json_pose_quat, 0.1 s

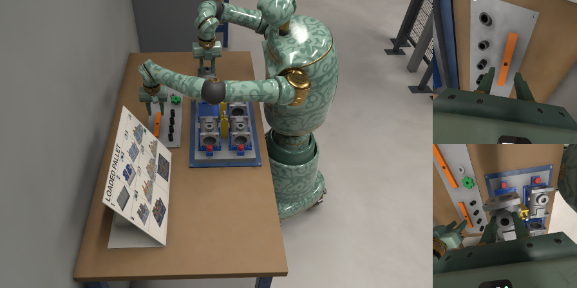R 431 65 235, 1 0 -100, -100 -9 -1, 32. L 652 143 82, 0 -1 -100, 100 -1 0, 42. Base. Camera 439 1333 1104, -3 -70 -72, -100 3 0
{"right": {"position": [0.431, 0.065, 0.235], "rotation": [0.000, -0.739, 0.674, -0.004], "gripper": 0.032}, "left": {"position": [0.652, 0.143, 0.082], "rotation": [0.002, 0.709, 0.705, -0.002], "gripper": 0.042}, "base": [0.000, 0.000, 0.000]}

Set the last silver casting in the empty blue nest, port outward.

{"right": {"position": [0.429, 0.073, 0.188], "rotation": [0.001, -0.707, 0.707, -0.002], "gripper": 0.022}, "left": {"rotation": [0.001, 0.709, 0.705, -0.002]}}
